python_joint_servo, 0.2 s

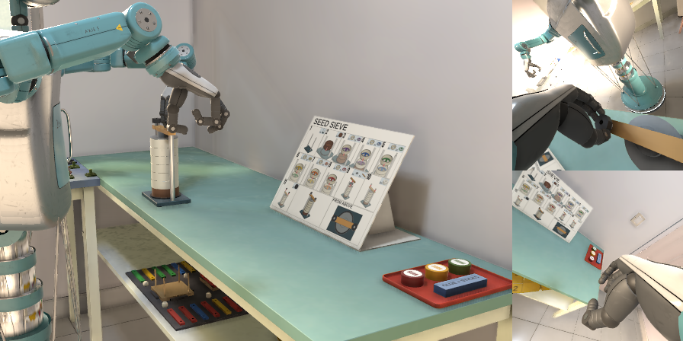R joints 78 95 -53 127 82 -72 34, 411 -401 1099, 0 0 -100, 100 1 0, 21, tips 16 21 106, 17 72 107, 6 44 74. L joints 102 64 -94 80 128 -96 -98, 440 360 1023, 1 0 -100, 44 90 0, 26, tips 14 -26 124, 24 -68 126, 7 -66 126. Torso joints 309. Base. Camera 251 -1492 1273, 24 95 -21, 97 -24 0
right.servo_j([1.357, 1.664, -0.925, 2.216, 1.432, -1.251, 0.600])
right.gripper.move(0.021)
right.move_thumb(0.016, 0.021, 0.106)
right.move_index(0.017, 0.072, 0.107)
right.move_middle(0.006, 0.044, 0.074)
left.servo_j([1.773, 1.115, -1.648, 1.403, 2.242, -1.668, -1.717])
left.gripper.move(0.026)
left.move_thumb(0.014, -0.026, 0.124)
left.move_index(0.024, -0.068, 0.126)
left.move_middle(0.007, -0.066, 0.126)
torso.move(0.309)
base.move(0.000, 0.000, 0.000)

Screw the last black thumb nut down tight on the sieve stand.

right.servo_j([1.357, 1.664, -0.924, 2.218, 1.432, -1.253, 0.602])
right.gripper.move(0.022)
right.move_thumb(0.016, 0.021, 0.107)
right.move_index(0.016, 0.072, 0.107)
left.servo_j([1.771, 1.144, -1.646, 1.429, 2.244, -1.629, -1.651])
left.gripper.move(0.028)
left.move_thumb(0.015, -0.025, 0.124)
left.move_index(0.024, -0.070, 0.126)
left.move_middle(0.007, -0.068, 0.126)
